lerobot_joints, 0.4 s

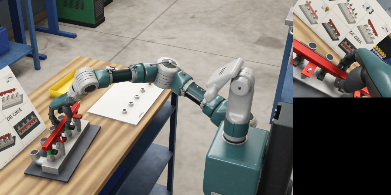R joints 107 19 -92 72 76 -72 49, 684 10 130, 1 0 -100, 99 13 1, 23, tips 14 29 124, 24 67 126, 6 67 126, -10 43 56, -22 42 51. Torso joints 511. Base. Camera -79 1056 1053, 32 -78 -54, -92 -38 1
{"j1.pos": 106.8, "j2.pos": 19.4, "j3.pos": -91.9, "j4.pos": 72.2, "j5.pos": 76.4, "j6.pos": -72.5, "j7.pos": 48.6, "grip.pos": 24, "thumb_x.pos": 14.2, "thumb_y.pos": 29.0, "thumb_z.pos": 124.2, "index_x.pos": 23.9, "index_y.pos": 66.9, "index_z.pos": 126.3, "middle_x.pos": 5.8, "middle_y.pos": 67.1, "middle_z.pos": 125.9, "ring_x.pos": -10.1, "ring_y.pos": 42.5, "ring_z.pos": 56.1, "little_x.pos": -22.0, "little_y.pos": 41.9, "little_z.pos": 50.9, "t1.pos": 511.3, "forward.pos": 0.0, "left.pos": 0.0, "turn_left.pos": 0.0}

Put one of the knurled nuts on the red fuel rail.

{"j1.pos": 110.5, "j2.pos": 21.4, "j3.pos": -91.2, "j4.pos": 71.6, "j5.pos": 79.4, "j6.pos": -75.4, "j7.pos": 46.6, "grip.pos": 50, "thumb_x.pos": 15.2, "thumb_y.pos": 16.0, "thumb_z.pos": 124.2, "index_x.pos": 23.9, "index_y.pos": 78.5, "index_z.pos": 125.3, "middle_x.pos": 5.8, "middle_y.pos": 79.0, "middle_z.pos": 124.8, "ring_x.pos": -10.0, "ring_y.pos": 40.6, "ring_z.pos": 63.6, "little_x.pos": -21.3, "little_y.pos": 40.0, "little_z.pos": 57.0, "t1.pos": 511.0, "forward.pos": 0.0, "left.pos": 0.1, "turn_left.pos": 0.0}
